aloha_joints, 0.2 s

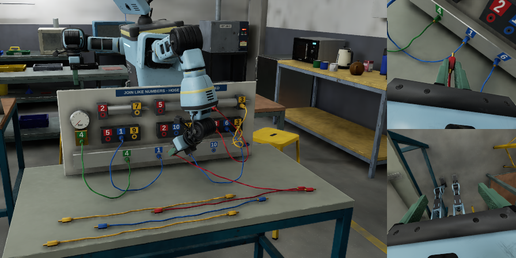R joints 97 35 -79 121 -85 100 -94, 346 -120 326, 0 0 -100, 0 -100 0, 110. L joints 12 111 -103 102 24 61 -2, 19 507 139, 33 -68 -65, -89 -45 1, 14. Torso joints 516. Base. Camera 395 1833 671, -31 -90 -30, -95 32 1
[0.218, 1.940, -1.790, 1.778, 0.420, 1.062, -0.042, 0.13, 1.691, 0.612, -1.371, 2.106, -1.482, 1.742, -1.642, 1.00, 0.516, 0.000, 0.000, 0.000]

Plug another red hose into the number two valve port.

[0.176, 1.988, -1.696, 1.857, 0.276, 1.011, -0.029, 0.00, 1.691, 0.613, -1.371, 2.106, -1.482, 1.741, -1.643, 1.00, 0.516, 0.000, 0.000, 0.000]
